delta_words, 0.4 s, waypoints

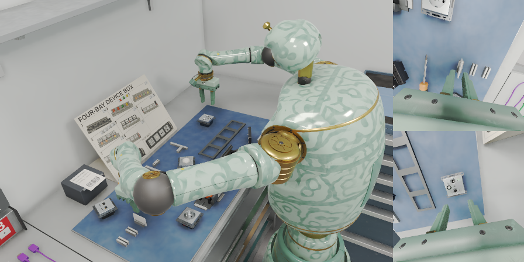R -7 787 1399, 0 100 1, -85 0 53, 44. L -253 812 776, 1 100 1, -51 1 -86, 18. Base. Camera 904, -4 56 83, 100 8 0

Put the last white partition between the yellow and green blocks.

R right 0 L left 8 down 2 near 4 tipaway 0 B500500500
